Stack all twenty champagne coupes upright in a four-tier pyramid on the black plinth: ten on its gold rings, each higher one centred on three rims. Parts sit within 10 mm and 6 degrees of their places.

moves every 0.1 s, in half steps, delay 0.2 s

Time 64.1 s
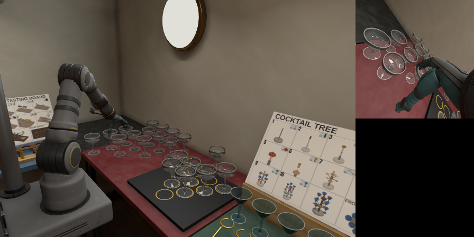C518 R421615546500600500558500581080t513483600i518595601m504596602e414530453

R381504559500484500500
R381504559500484500500
R385504556502486501500
R400508551502488501500
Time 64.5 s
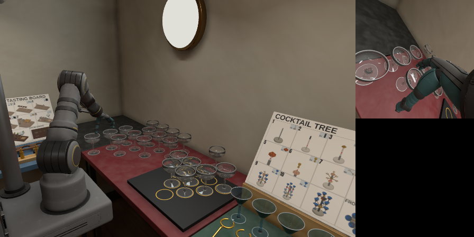C518 R398616558500600499549500587080t513483600i518595601m504596602e407539464

R419514541
R448526526
R475534511502498501500
R494528503
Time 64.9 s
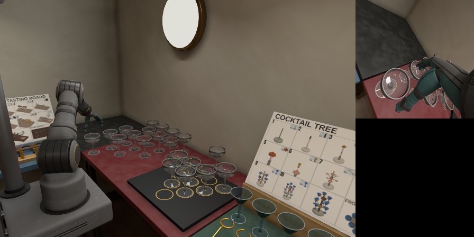C518 R382618566500600499545500589080t513483600i518595601m504596602e400549471

hold
hold
hold
hold
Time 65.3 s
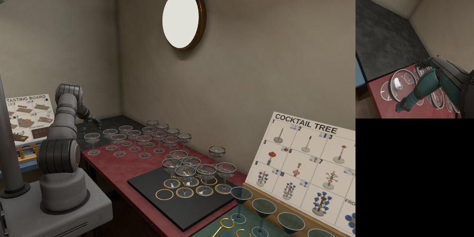C518 R381622566500600500544500590080t513483600i518595601m504596602e400550472

hold
hold
R503498499
R504498500
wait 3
R501520498
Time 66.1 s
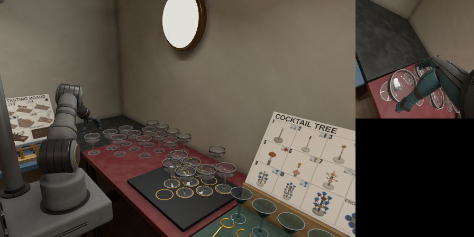C518 R381622567500600500544500590080t513483600i518595601m504596602e400550472

R501540498t500503501i500498501m500497501
R503552499t500505502i500497501
R503544499t500503501i500498501
R501528498t500506503i500494503m500493502
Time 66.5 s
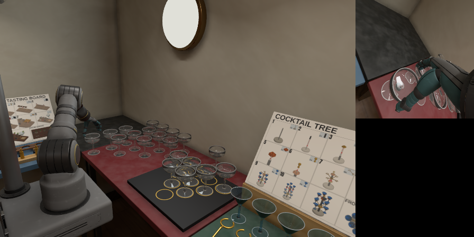C518 R381627567500600500544500590080t513485601i518593602m504594603e399552473

R501510498t500509503i500491503m500489502
Rt500509503i500490503m500489502
Rt500497499i500491502
Rt500497499i500496501m500499500
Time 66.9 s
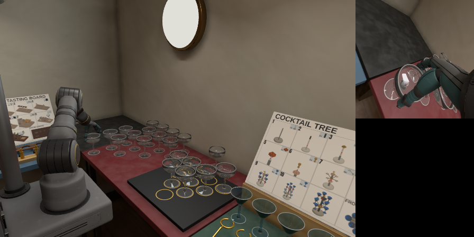C518 R381631566500600500544500590080t513491603i518587604m504586605e398554474

Rt500512502i500489502m500496500
Rt501530503i499484502m500491500
Rt501538502i499478501m500488500
R503498499t501531502i499480501m500490500
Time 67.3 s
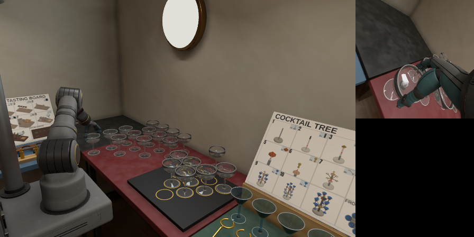C518 R381631566500600500544500590079t513491603i518582605m504582605e399554474

R503494499t501533502i499476499m500485499
R503488499t501531503i499477500m500486499
R501478498t501531503i499479500
R502464497t501530503i500481500m501488499
R506452494t501529503
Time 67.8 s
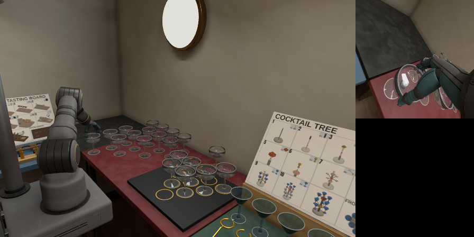C518 R382630566500600500544500590077t513491604i518581605m503581605e399553473

R521454480500504500500m501489500
R539464460500508500500i499482501
R564474437500520500500t500528504i499483501
R579480418500532500500t500527504e523434448
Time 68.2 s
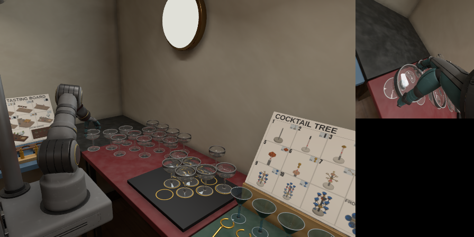C518 R383623565500600500545500589077t513491604i518581605m504581605e400547470

R589484408499542502500
R592486403497548501500t501539502i499476500m500485499
R594486404498550499500t502541502i499475500
R594486404498550499500
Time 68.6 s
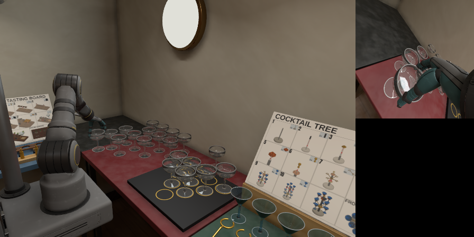C518 R394620553500600501558500581079t512490603i518581605m504582605e403538463

R594486404498548499500i499474499m501484499
R595486402498548499500
R595488402498550499500
R595488402498550499500
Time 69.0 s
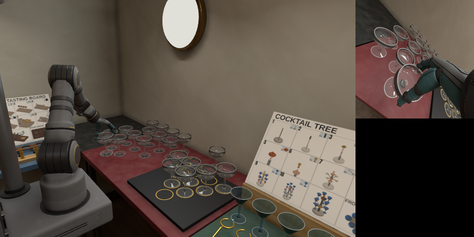C518 R412618535500600501581500559077t513492604i518582605m503582605e407528450

R595488402498550499500
R597490403498550499500
R597492403500550500500
R597492403499550502500
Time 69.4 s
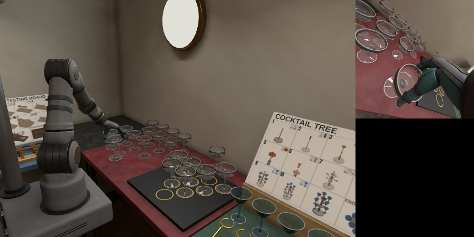C518 R428616518500600500594500533077t513492604i518582605m504582605e409524441

R594494404499548502500
R594494404498548499500
R594496404498548499500
R594498404498548499500
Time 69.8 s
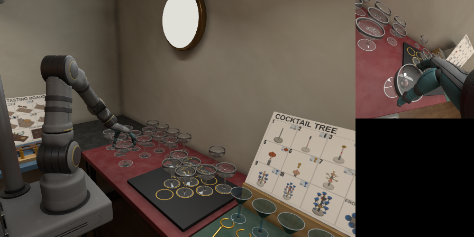C518 R444615502499600501600501504077t513492604i518582605m504582605e412521434

R592500403498548499500
R594502404498548499500
R594502404500548500500t500539501
R594504404500548500500
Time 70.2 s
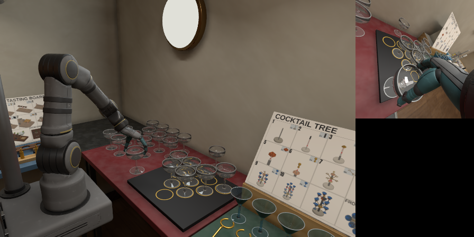C518 R458614487500600500598500480077t513492604i518582605m504582605e414520430

R593506406500546500500
R590508411498542499500
R576512431498532499500
R561518454
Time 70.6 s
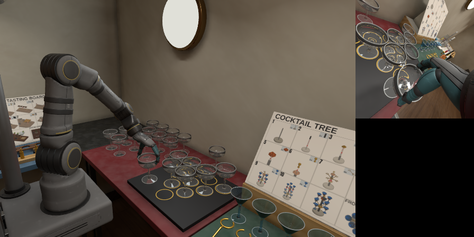C518 R476615469499600501586501450077t513492604i518581605m504582605e417520429

R542526483500508500500
R530532501
R519524506
hold
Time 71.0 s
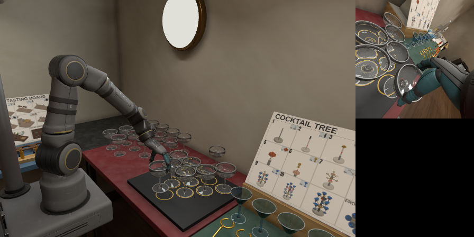C518 R486619462499600500580501440077t513492604i518581605m504582605e421522434

R503502502
hold
hold
hold
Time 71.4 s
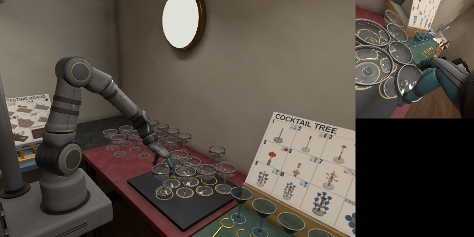C518 R487622463500600500580500440077t513492604i518581605m504582605e422523436

hold
R500500500
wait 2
R504510500498500503500
R509520500499500506500
R511524501
R510522503t501529503i498480501m501488500
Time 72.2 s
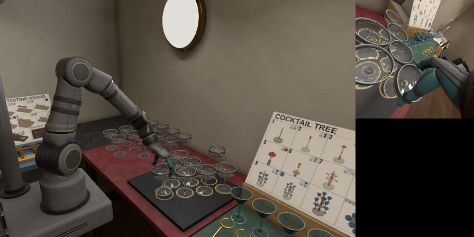C518 R488623463498600499580501440077t513492604i518581605m504582605e423523437

R505514503t500510502i499493501m500496500
R502510501t500499500i500501500m500501500
Rt500499499m500501500
R501500498t500499499i500502500m500502500
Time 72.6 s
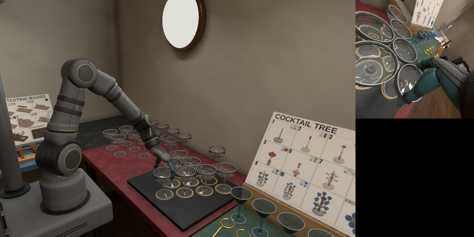C518 R489626463497600499580502440080t513490603i518582605m504582605e424525440

Rt500499499i500502500m500502500
Rt499494497i500506500m500507500
Rt500493496i500510497m500509498
Rt500495498i500507498
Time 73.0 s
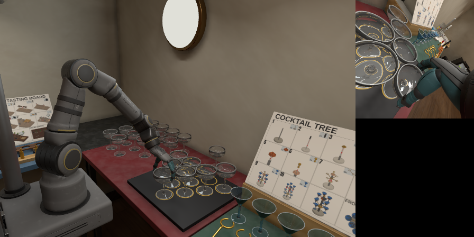C518 R489626463497600500580502440080t513488602i518586604m504585605e424525440

Rt500499499
R500498500t500502501
R500484500t500503502
R501466503
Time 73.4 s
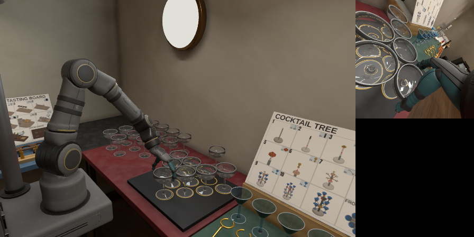C518 R489626463497600500580502440080t512484600i518593602m503593603e424525440

R502448501t500501501
R500440500
R500454500499500502500
hold
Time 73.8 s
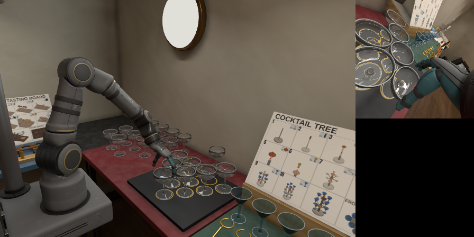C518 R488620463497600500580502440080t512486602i518593602m504593603e423523437

hold
hold
hold
B502502500
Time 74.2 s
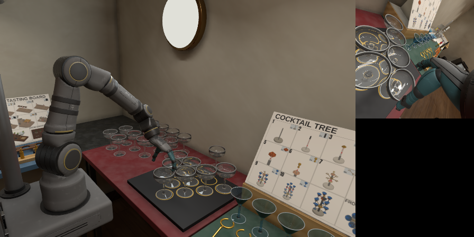C518 R488616464496600499580502440080t512486602i518593602m504593603e421522434

B507510500
R502500501 B515520500
B523531499
B529540499
B534547500
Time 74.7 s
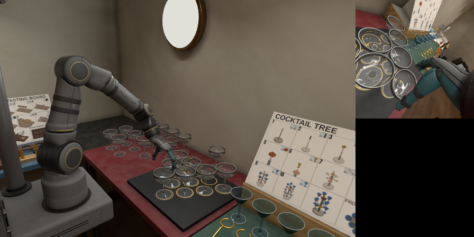C518 R488616467496600500580503440080t512486602i518593602m504593603e421522439

B537551500
B539553500
B539553499
B537551499
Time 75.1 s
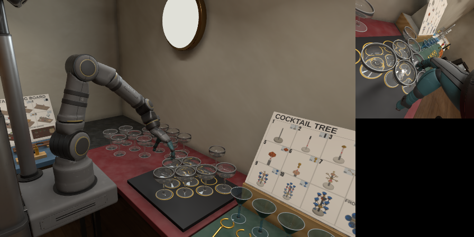C518 R486616494496600499580503440080t512486602i518593602m504593603e419522468

B533545500
B527537500
B520528500
B512517500
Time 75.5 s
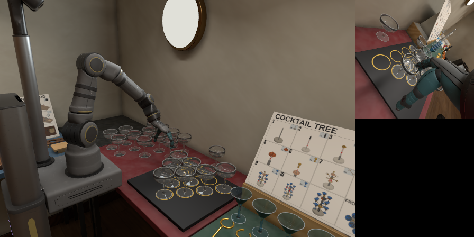C518 R485616517496600499580502440080t512486602i518593602m504593603e418522487

hold
hold
hold
hold
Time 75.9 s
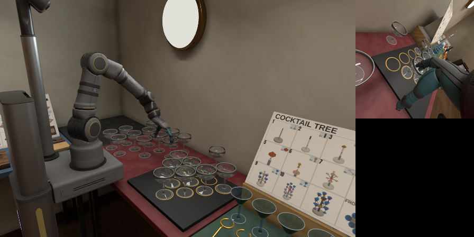C518 R484616526496600499580502440080t512486602i518593602m504593603e417522496

hold
hold
R476496514500500496500m500501500
R448492530502498492500t500498498i499502498m500503498
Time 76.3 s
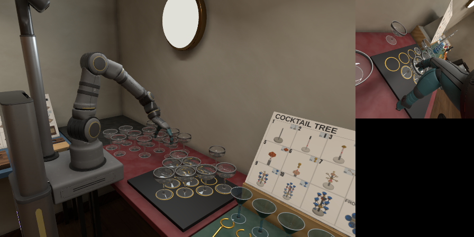C518 R484616526496600499580502440080t512486602i518593602m504593603e417522496

R417490549502486492500
R400490558502474497500m500502499
R395494562500464500500
R395496562499458502500
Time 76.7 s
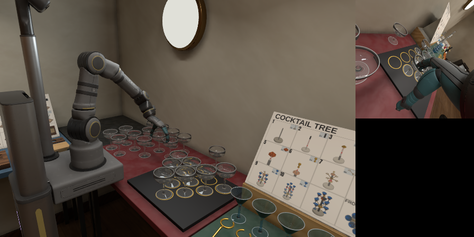C518 R475615532500600500582500443080t513485600i517594601m503595602e414521493

R396502561499454502500
R396504561499454502500
R396508561502454501500
R398512562502454501500
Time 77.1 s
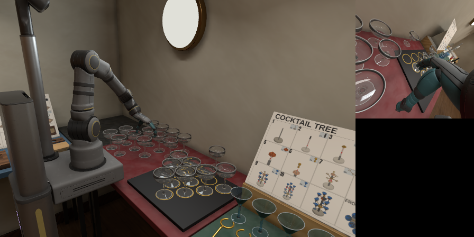C518 R459614541500600500593500462080t513484600i517595600m503596602e411520490

R398516562502454501500
R399520560499454502500
R399524560499460502500
R403524558499466502500
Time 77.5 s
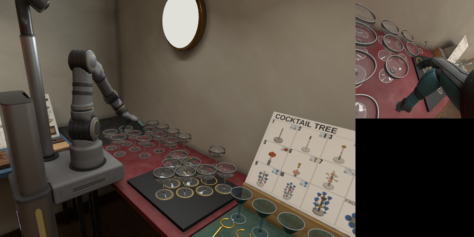C518 R439617553501600500600499492080t513484600i517595600m503596602e407520492

R418524548
R438520536502490501500
R465512521
hold
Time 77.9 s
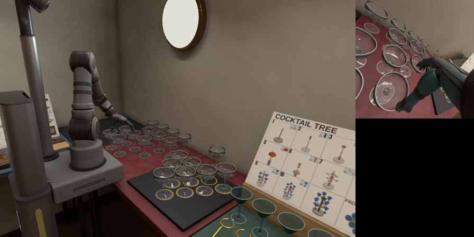C518 R424620562501600499599499510080t513484600i517595600m503596602e405522498

hold
hold
hold
hold
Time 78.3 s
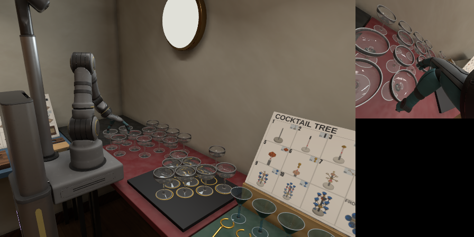C518 R419622564500600500599500511080t513484600i517595600m503596602e404523501

hold
R505500499
hold
hold
R503498499
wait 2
R501520498
R501542498t500501501i500499501m500497501
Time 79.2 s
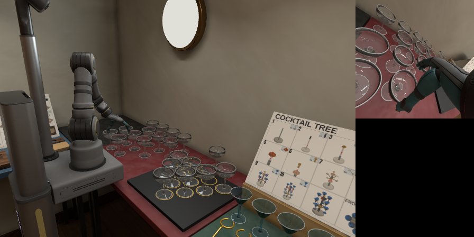C518 R420622564500600500599500511080t513484600i517595600m503596602e404523501

R502552497t500502501i500499500m500498500
R503546499t500510503i500494502m500496501
R503528499t500503502i500496502m500496502
Rt500506503i500492504m500491503
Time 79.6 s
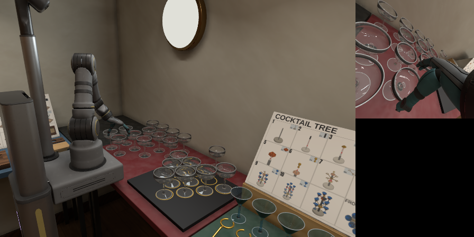C518 R420627564500600500599500511080t512484600i517595601m503594602e404524505

R501500498t500506502i500493503m500490502
Rt500508502i500491502m500490501
Rt500496499
Rt500502501i500493502m500498501
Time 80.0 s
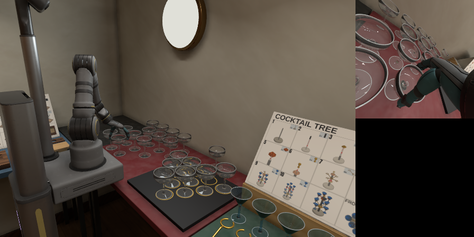C518 R420631564500600500599500511080t512492603i517587604m504585605e404525507

Rt501517503i500487503m500494501
R502498501t501534502i500481502m500492500
R503490499t501537501i499478501m500490499
R503478499t501537501i499474499m500485498
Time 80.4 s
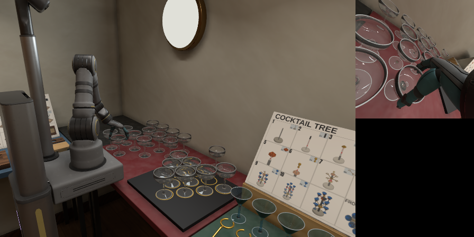C518 R420631564500600500599500511080t513490603i518583605m503582606e404525507

R503456499t501535502
R503434499t501533502i499476500m501485499
R508406498499504502500t501532502i499479500m501487499
R515384495499508502500t500531503i499481501m501488500
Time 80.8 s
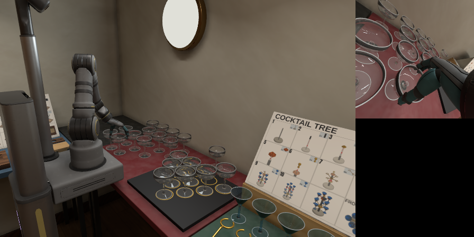C518 R420626564500600500599500511076t513492604i518581605m503581605e404523503

R529376489500510500500t500530503m501489500
R545382482500512500500t500529503i499482501
R569406472500514500500
R589430465500514500500t501537502i499477500m501486500
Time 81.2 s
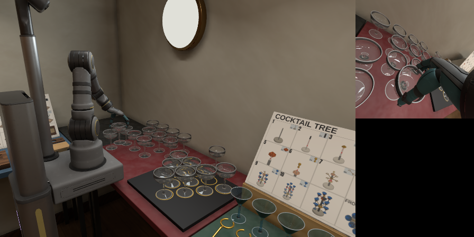C518 R422607563500600501600500507077t513492604i518581605m503582605e406520490

R607456457498514499500t501539501i499476499m501485499
R619474453498514499500
R626486448498516499500t501538501i498475500
R629492447500516500500
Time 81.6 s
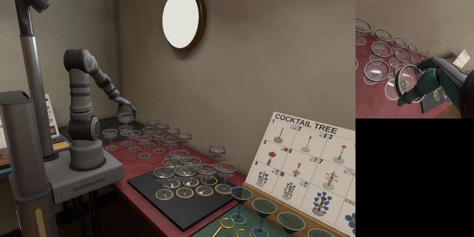C518 R435596558500600501600500500077t513492604i518581605m503582605e407519483

R628492444500516500500
R627492446500514500500t501536501i499476500
R626492445501514498500t501534502i499477500m501486499
R627494443499516497500t501532502i499478500
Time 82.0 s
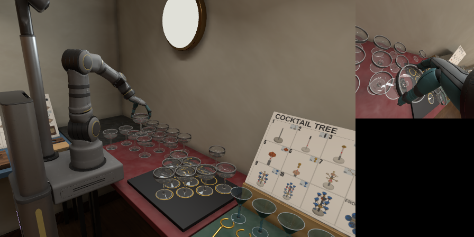C518 R459594548499600500599501490076t513493604i518582605m503582605e408519479

R625492442499516497500t501531502i498479500
R626494440498516499500t501530503m501487500
R626492440500514500500i498480501
R626494440501516498500t500529503
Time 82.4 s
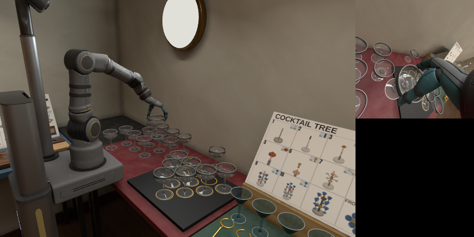C518 R481593538500600500598500481076t513493604i518581605m503582605e411519482

R624494439501516498500t501537502i499477500m501486499
R622498438501516498500t501538501i499475500m501485499
R622504438501514498500t501539501
R617514440501514498500t501537501e556526559
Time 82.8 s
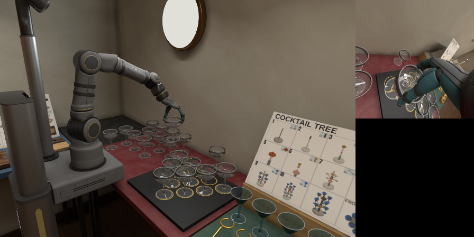C518 R502592528499600500596501471077t513492604i518582605m503582605e417521490

R603534448499514497500t501537501m501484499e560530557
R584556458499512497500e560534552
R563584469498512499500
R546604476500512500500t501534502i498477500m501485499
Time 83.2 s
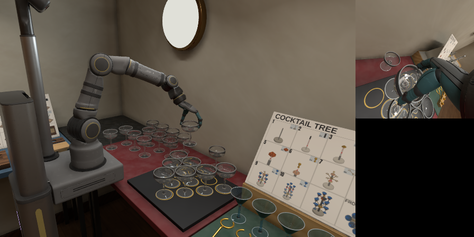C518 R519594519499600500593501464076t513493604i518582605m504582605e425524497

R529608482501510498500t500533502m501486499
R514602483501508498500t500532502i498478500
R498580483t500534502i498476500m501485499
R487558483t501536501i499475500
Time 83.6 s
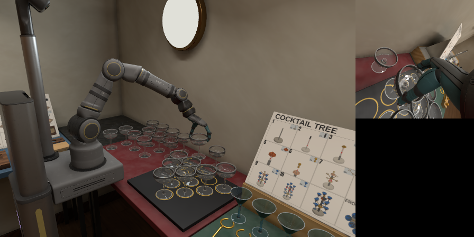C518 R529612513500600500590500457077t513493604i518582605m503582605e436532506

R486532488t501537501
hold
hold
Rt500534502i498476500
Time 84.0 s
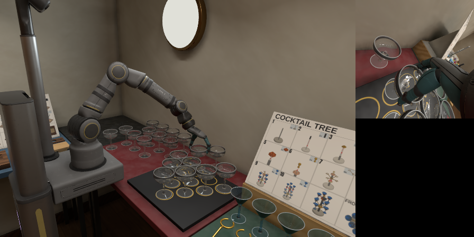C518 R527621510500600500590500456076t513493604i518582605m503582605e437534508

Rt500533502i498477500m501486499
Rt500532502i498478500
Rt500531502i498479500
R499498502t500536502i498476500m501485499
Rt500537501i499475500
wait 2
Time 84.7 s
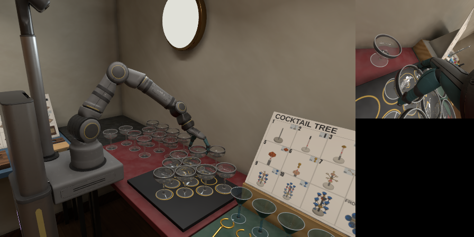C518 R527622511500600500590500456077t513492604i517581605m503582605e437534508

R496510495501500503500
R492520491
R493524489
R493522492499500502500t500528503i498481501m501488500
